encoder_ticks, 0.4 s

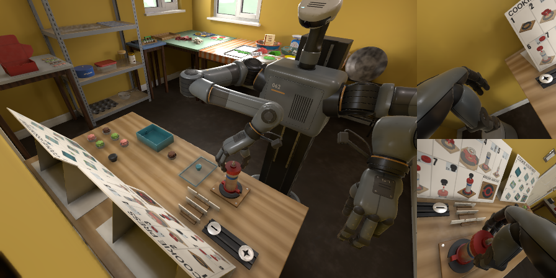R joints 81 42 -74 129 66 -116 141, 459 -24 139, -1 2 -100, 73 -69 -2, 50, tips 17 11 124, 26 77 125, 6 78 124, -14 43 56. L joints 121 112 -112 121 -101 61 -132, 499 317 223, 6 1 -100, -98 -21 -6, 60, tips 17 -8 124, 27 -85 124, 6 -84 125, -13 -40 67. Torso joints 573. Base. Camera 893 228 647, -60 -51 -62, -66 75 2
2971,2531,1203,3514,2795,725,3652,50,17,11,124,26,77,125,6,78,124,-14,43,56,3425,3324,777,3428,902,2746,543,60,17,-8,124,27,-85,124,6,-84,125,-13,-40,67,573,0,0,2048

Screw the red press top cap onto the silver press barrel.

3113,2493,1119,3407,3049,735,3955,35,18,33,121,26,69,124,6,67,122,-13,42,57,3425,3321,778,3427,902,2747,545,60,17,-9,124,27,-85,125,6,-85,125,-13,-40,67,573,0,0,2048
